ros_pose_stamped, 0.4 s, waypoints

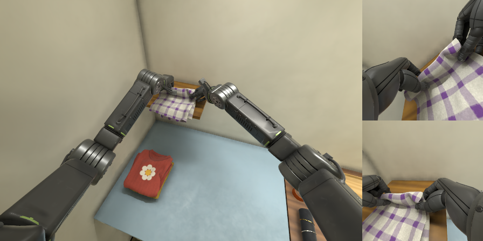R 708 11 377, 21 74 -64, 95 -30 -3, 0, tips 13 30 106, 18 44 106, 3 41 106, -11 39 103, -23 39 92. L 732 109 376, 31 -7 -95, -93 20 -32, 0, tips 13 -31 105, 15 -43 106, 5 -38 54, -8 -35 48, -18 -35 44. Base. Camera 136 8 810, 69 6 -72, 9 -100 0
right_pose: {position: {x: 0.7075, y: 0.0110, z: 0.3768}, orientation: {x: -0.736, y: -0.529, z: -0.333, w: 0.262}}
right_gripper: {position: 0.0000}
right_thumb: {thumb_x: 0.0134, thumb_y: 0.0302, thumb_z: 0.1061}
right_index: {index_x: 0.0184, index_y: 0.0435, index_z: 0.1059}
right_middle: {middle_x: 0.0031, middle_y: 0.0414, middle_z: 0.1064}
right_ring: {ring_x: -0.0107, ring_y: 0.0386, ring_z: 0.1026}
right_little: {little_x: -0.0231, little_y: 0.0394, little_z: 0.0920}
left_pose: {position: {x: 0.7315, y: 0.1087, z: 0.3757}, orientation: {x: -0.619, y: 0.769, z: -0.125, w: 0.100}}
left_gripper: {position: 0.0000}
left_thumb: {thumb_x: 0.0130, thumb_y: -0.0312, thumb_z: 0.1053}
left_index: {index_x: 0.0153, index_y: -0.0434, index_z: 0.1056}
left_middle: {middle_x: 0.0054, middle_y: -0.0379, middle_z: 0.0539}
left_ring: {ring_x: -0.0085, ring_y: -0.0353, ring_z: 0.0481}
left_little: {little_x: -0.0181, little_y: -0.0346, little_z: 0.0437}
base: {forward: 0.0000, left: 0.0000, turn_left: 0.000}

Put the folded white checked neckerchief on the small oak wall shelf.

right_pose: {position: {x: 0.7324, y: 0.0043, z: 0.3715}, orientation: {x: -0.741, y: -0.522, z: -0.312, w: 0.285}}
right_thumb: {thumb_x: 0.0137, thumb_y: 0.0433, thumb_z: 0.1019}
right_index: {index_x: 0.0169, index_y: 0.0359, index_z: 0.1027}
right_middle: {middle_x: 0.0038, middle_y: 0.0362, middle_z: 0.1041}
right_ring: {ring_x: -0.0106, ring_y: 0.0386, ring_z: 0.1024}
right_little: {little_x: -0.0231, little_y: 0.0392, little_z: 0.0920}
left_pose: {position: {x: 0.7568, y: 0.1032, z: 0.3695}, orientation: {x: -0.616, y: 0.777, z: -0.101, w: 0.079}}
left_gripper: {position: 0.0003}
left_thumb: {thumb_x: 0.0135, thumb_y: -0.0419, thumb_z: 0.1019}
left_index: {index_x: 0.0159, index_y: -0.0332, index_z: 0.1014}
left_middle: {middle_x: 0.0054, middle_y: -0.0374, middle_z: 0.0543}
left_ring: {ring_x: -0.0089, ring_y: -0.0347, ring_z: 0.0483}
left_little: {little_x: -0.0176, little_y: -0.0339, little_z: 0.0445}
